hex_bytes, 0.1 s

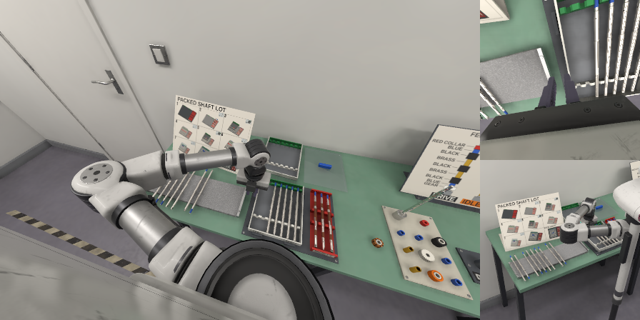R 47 559 322, 0 100 0, 96 0 -28, 17. Base. Head 16 49. Camera 1447, 0 75 66, 100 0 0

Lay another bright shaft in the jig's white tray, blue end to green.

7F46E37ED800800800D82800800800800800
